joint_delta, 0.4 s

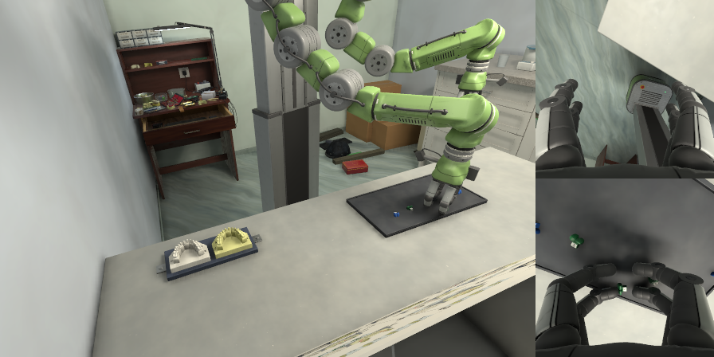R joints -20 29 10 51 142 117 59, 556 -26 11, -7 -1 -100, -20 98 0, 19, tips 18 -18 131, 18 17 131, -18 17 131, -18 -17 131. L joints 30 -27 71 66 56 -142 129, 399 381 122, 0 0 -100, 23 -97 0, 126, tips 18 74 147, 18 -74 147, -18 -74 147, -18 74 147. Torso joints 822. Base. Camera 843 -742 504, -73 47 -50, 57 81 -7

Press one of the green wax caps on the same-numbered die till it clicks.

R502501497499503495501501t500500500i500500500m500500500r500500500 B500500500
